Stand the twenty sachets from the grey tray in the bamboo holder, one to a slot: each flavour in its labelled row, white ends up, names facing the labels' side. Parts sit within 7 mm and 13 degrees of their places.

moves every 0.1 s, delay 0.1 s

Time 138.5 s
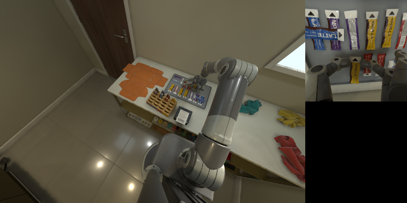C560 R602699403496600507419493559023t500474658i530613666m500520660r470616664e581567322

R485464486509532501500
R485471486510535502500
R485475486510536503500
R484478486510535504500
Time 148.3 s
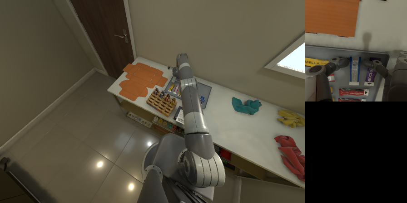C560 R560712441494600505543498590034t500470658i530622659m500527660r470624657e552619342

Rm500495500
Rt500504500i500503497m500495500
Rm500495500
Rt500503500m500499500
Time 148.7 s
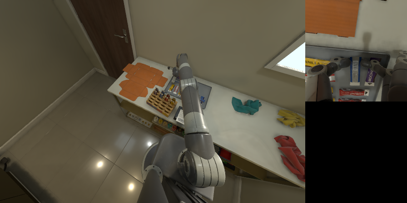C560 R560712441494600505543498590024t500474658i530621660m500521660r470624657e552619342

Rt500500499i500503497m500498499r500499501
Ri500501499r500495505
Ri500499500r500493506
Ri500499500
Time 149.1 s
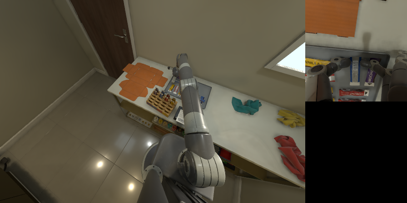C560 R560712441495600505543498590024t500474658i530618663m500521660r470621661e552619342

hold
Ri500503498r500496503
hold
R500498500
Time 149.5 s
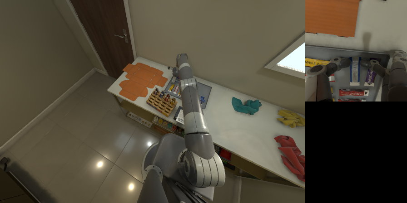C560 R560712441495600505543498590024t500473657i530616665m500521660r470616664e552619342

R501493500r500497502
R502485499t500502500m500498500
R505475498500500501500i500501499
R513466496501501508500m500498500
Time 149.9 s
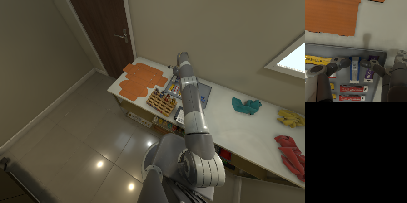C560 R562706440494600505543498590023t500474658i530617664m500520660r470613666e552611342

R525461491502503519500m500497499
R536462487505504528500
R542469484509504534500
R544476483513506534500t500502499
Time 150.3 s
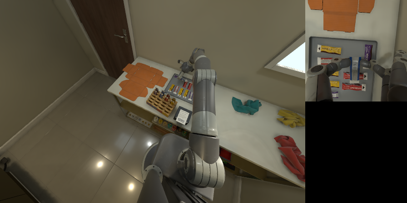C560 R572691436464593512546506588023t500474658i530615665m500520660r470613666e565598339

R544483482516509532500
R544487482518512530500
R545492481520515528500e564503463
R545494481522518526500e559508460
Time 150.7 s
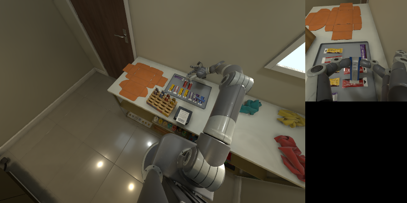C560 R593683428430556545558507581023t500474658i530615665m500520660r470613666e602593322

R544497480522522523500
R544499480522525519500
R543501480521528515500
R541505481519529510500
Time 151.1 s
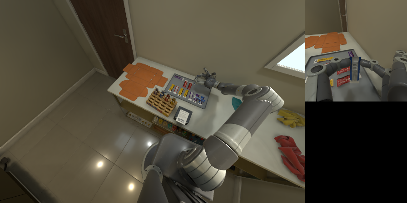C560 R609681421440520577579503561023t500474658i530615665m500520660r470613666e620596307

R538508482515526506500
R533512485509521503500
R524515490504512501500
R514516494502505500500
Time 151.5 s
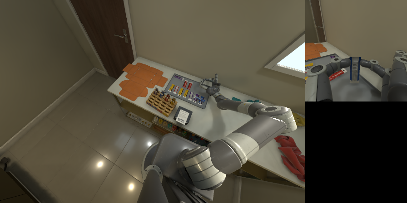C560 R626685414470500595595500530023t500474658i530615665m500520660r470613666e634606288

R506515497
R502512496499501500500
R502508492
R504506486496500499500
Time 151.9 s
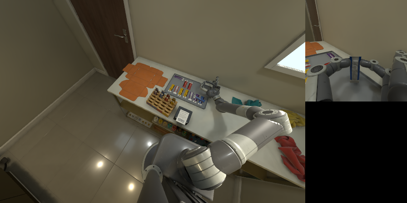C560 R628690412473500596596500527023t500474658i530615665m500520660r470613666e635612287

R505508482492500497500
R504509482488500495500
R504511483483500493500
R504511484478500491500
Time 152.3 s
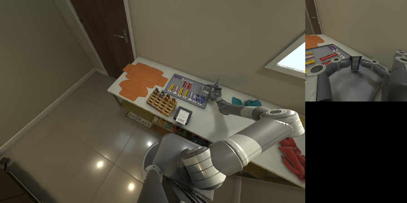C560 R631695404474519595596498527024t500474658i530615665m500521661r470613666e635600284

R503512486472500489500
R502512490470501488500
R502510493471501488500
R501510494472501490500
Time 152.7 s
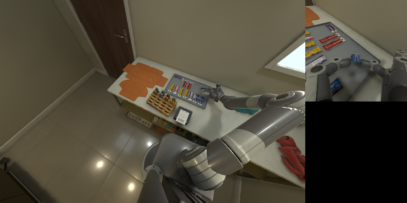C560 R632700399480555581596495528023t500474658i530615665m500521660r470613666e627583291

R502508497475502491500
R501506499478502492500
R500505499479501493500i500510491m500501501r500512491
R500505499480501493500t500501500i500508493m500499500r500508494e449497539
